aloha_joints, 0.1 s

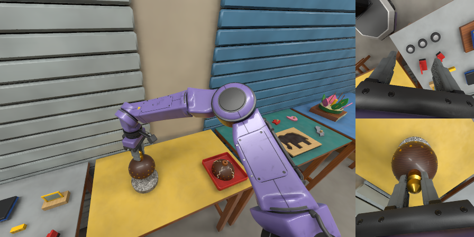R joints 125 15 48 81 108 82 157, 554 -83 1006, 0 0 -100, -72 70 0, 27. L joints 145 101 59 136 -20 -147 54, 321 360 1055, 0 0 -100, 71 71 0, 70. Torso joints 750. Base. Head -29 36. Camera 127 -42 1482, 71 -39 -58, -48 -88 0
[2.527, 1.757, 1.022, 2.368, -0.355, -2.558, 0.937, 0.75, 2.184, 0.254, 0.836, 1.418, 1.883, 1.434, 2.733, 0.28, 0.750, 0.000, 0.000, 0.000, -0.499, 0.620]

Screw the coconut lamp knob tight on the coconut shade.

[2.527, 1.757, 1.022, 2.368, -0.355, -2.558, 0.937, 0.75, 2.184, 0.253, 0.837, 1.417, 1.883, 1.434, 2.732, 0.42, 0.750, 0.000, 0.000, 0.000, -0.498, 0.621]
